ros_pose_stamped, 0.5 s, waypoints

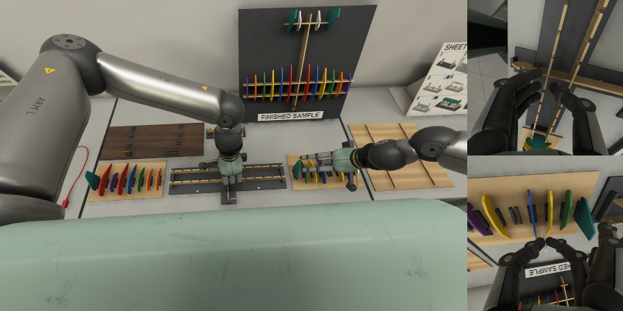R 366 -362 78, 34 14 -93, -5 99 14, 0, tips 0 -9 144, 23 88 140, 0 8 146, -23 88 141. L 336 -8 69, -13 0 -99, 98 13 -13, 11, tips 0 15 145, 23 -14 147, 0 -14 146, -23 -14 146. Base. Camera 115 -7 683, 45 -2 -89, -6 -100 0
right_pose: {position: {x: 0.3659, y: -0.3618, z: 0.0782}, orientation: {x: -0.012, y: 0.982, z: 0.071, w: 0.173}}
right_gripper: {position: 0.0000}
right_thumb: {thumb_x: 0.0000, thumb_y: -0.0085, thumb_z: 0.1441}
right_index: {index_x: 0.0230, index_y: 0.0876, index_z: 0.1404}
right_middle: {middle_x: 0.0000, middle_y: 0.0076, middle_z: 0.1463}
right_ring: {ring_x: -0.0230, ring_y: 0.0875, ring_z: 0.1410}
left_pose: {position: {x: 0.3358, y: -0.0081, z: 0.0685}, orientation: {x: -0.658, y: -0.750, z: 0.041, w: 0.048}}
left_gripper: {position: 0.0112}
left_thumb: {thumb_x: 0.0000, thumb_y: 0.0152, thumb_z: 0.1449}
left_index: {index_x: 0.0230, index_y: -0.0135, index_z: 0.1467}
left_middle: {middle_x: 0.0000, middle_y: -0.0137, middle_z: 0.1464}
left_ring: {ring_x: -0.0230, ring_y: -0.0137, ring_z: 0.1465}
base: {forward: 0.0000, left: 0.0000, turn_left: 0.000}

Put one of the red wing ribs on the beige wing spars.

right_pose: {position: {x: 0.4272, y: -0.2546, z: 0.0916}, orientation: {x: -0.012, y: 0.982, z: 0.071, w: 0.172}}
right_thumb: {thumb_x: 0.0000, thumb_y: 0.0003, thumb_z: 0.1398}
right_index: {index_x: 0.0230, index_y: 0.0794, index_z: 0.1446}
right_middle: {middle_x: 0.0000, middle_y: -0.0073, middle_z: 0.1390}
right_ring: {ring_x: -0.0230, ring_y: 0.0883, ring_z: 0.1405}
left_pose: {position: {x: 0.3414, y: 0.0927, z: 0.0742}, orientation: {x: -0.522, y: -0.850, z: 0.052, w: 0.042}}
left_gripper: {position: 0.0109}
left_thumb: {thumb_x: 0.0000, thumb_y: 0.0151, thumb_z: 0.1450}
left_index: {index_x: 0.0230, index_y: -0.0130, index_z: 0.1467}
left_middle: {middle_x: 0.0000, middle_y: -0.0132, middle_z: 0.1463}
left_ring: {ring_x: -0.0230, ring_y: -0.0132, ring_z: 0.1464}
base: {forward: 0.0001, left: 0.0000, turn_left: 0.000}
